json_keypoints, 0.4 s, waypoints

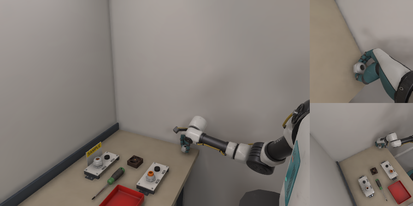R 475 -558 26, 0 0 -100, 64 -77 0, 37, tips 15 21 124, 23 73 125, 7 73 125, -9 40 59, -21 40 53. Base. Camera 147 416 693, 44 -82 -37, -88 -48 1
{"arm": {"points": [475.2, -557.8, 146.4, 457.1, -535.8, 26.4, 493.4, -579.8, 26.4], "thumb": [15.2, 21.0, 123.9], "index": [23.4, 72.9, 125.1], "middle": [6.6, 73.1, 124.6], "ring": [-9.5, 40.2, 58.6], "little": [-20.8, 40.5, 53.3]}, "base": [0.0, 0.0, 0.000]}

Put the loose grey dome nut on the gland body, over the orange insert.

{"arm": {"points": [481.5, -528.4, 209.0, 463.5, -517.2, 89.0, 499.4, -539.4, 88.9], "thumb": [16.1, 36.4, 120.7], "index": [22.5, 63.9, 123.2], "middle": [6.4, 65.1, 122.5], "ring": [-10.5, 41.9, 56.6], "little": [-21.1, 41.3, 51.9]}}
